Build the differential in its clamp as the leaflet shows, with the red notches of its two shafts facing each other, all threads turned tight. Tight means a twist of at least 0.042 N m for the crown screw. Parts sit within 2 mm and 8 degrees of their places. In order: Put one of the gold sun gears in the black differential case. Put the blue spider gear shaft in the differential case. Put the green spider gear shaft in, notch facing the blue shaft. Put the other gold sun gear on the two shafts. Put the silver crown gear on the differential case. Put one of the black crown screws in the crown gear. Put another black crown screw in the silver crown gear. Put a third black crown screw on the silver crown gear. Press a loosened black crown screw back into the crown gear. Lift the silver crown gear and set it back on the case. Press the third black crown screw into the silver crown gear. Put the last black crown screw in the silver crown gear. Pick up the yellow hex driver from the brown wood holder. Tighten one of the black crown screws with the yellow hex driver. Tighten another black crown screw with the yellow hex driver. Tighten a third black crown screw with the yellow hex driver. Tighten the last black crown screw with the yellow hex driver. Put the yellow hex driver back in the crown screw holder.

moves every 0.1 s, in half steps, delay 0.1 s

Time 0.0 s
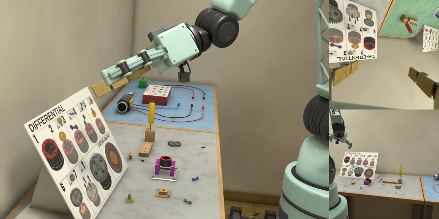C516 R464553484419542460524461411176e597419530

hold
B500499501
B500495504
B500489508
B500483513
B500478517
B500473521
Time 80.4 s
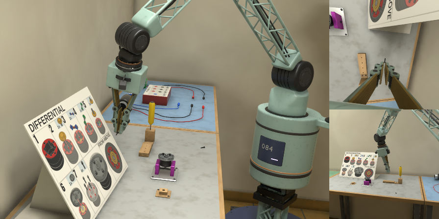C516 R467618608490597522403485521005e555468643

R558486441549448520500
R558486441549448522500
R556486440547448522500
R557486438547446524500
R557484438547446524500
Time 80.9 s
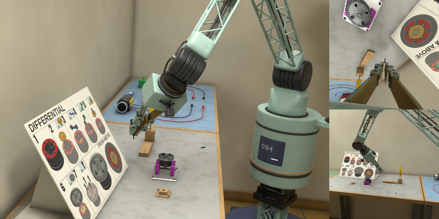C516 R484613591453573549413472458005e576471618

R557484438546446526500
R557486438544446525500
R557490438541444525500
R556496440537446524500
R554522444531450521500
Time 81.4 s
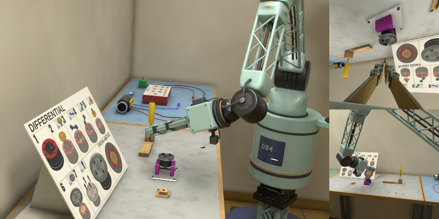C516 R497609576419542541449482416005e597477601

R547542449525456518500
R532536465518468513500
R520518479511480508500
R507504493504490501500
R502500498
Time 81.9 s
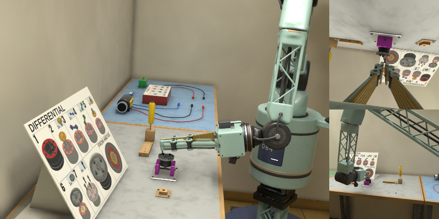C516 R509615563403520512487499401005e605487589

hold
hold
hold
hold
hold
R500508500
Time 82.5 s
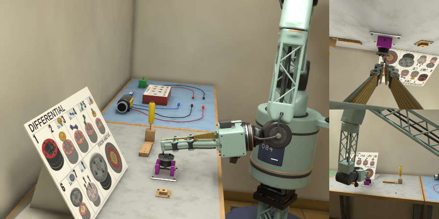C516 R510615563403521510490500401005e605486590

R500512500
R498514498
R500510500
R500508500
R500506500
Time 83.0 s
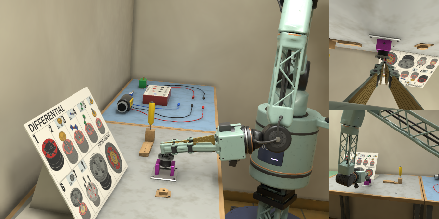C516 R510618562403521510490500401005e604488589

R500506500
R500504500
hold
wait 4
R500502500
R500504500
